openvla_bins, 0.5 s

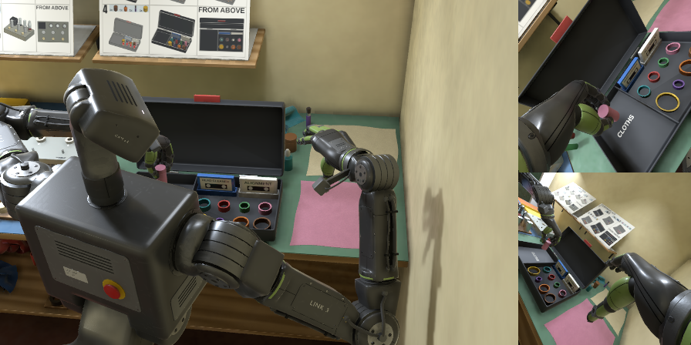R 118 -20 1349, -21 34 91, -40 -88 24, 96, tips 15 -12 123, 21 106 124, 4 106 125, -13 107 122, -28 104 102. L -254 -4 1619, 3 78 63, -55 54 -64, 19, tips 15 -31 124, 22 -65 125, 4 -64 125, -12 -60 122, -28 -62 109. Base. Camera 1953, -4 -77 -63

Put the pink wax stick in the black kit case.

129 128 128 128 128 128 255 128 128 128 128 128 128 128 128 128 128 128 128 128 128 128 203 133 122 128 107 108 11 128 128 128 128 130 127 128 128 128 128 128 128 128 128 128 128 128 128
